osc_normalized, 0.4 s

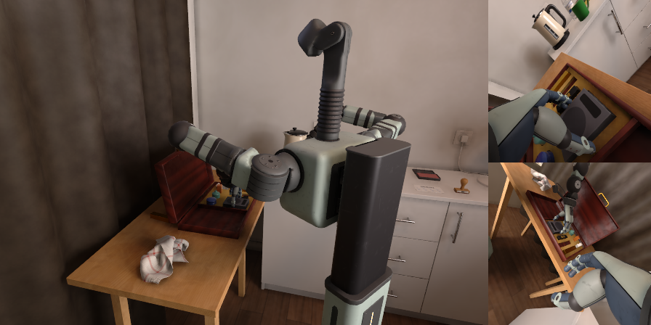R 403 -312 164, -1 1 -100, 58 81 0, 40, tips 13 13 104, 20 66 105, 5 66 105, -8 34 55. L 482 7 34, -1 -1 -100, -61 79 -1, 73, tips 13 3 105, 20 -83 105, 5 -82 105, -9 -34 55. Base. Camera -466 706 637, 74 -58 -34, -61 -79 1

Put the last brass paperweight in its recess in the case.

[-0.001, -0.002, 0.000, 0.000, 0.000, 0.000, 0.00, 0.000, 0.000, 0.000, 0.000, 0.000, 0.000, 0.000, 0.000, 0.000, 0.000, 0.000, 0.000, -0.090, 0.154, 0.341, -0.024, 0.016, -0.037, -0.37, 0.001, -0.065, 0.000, 0.000, 0.067, 0.000, 0.000, 0.067, 0.000, 0.000, 0.000, 0.000, 0.000, 0.000, 0.000]
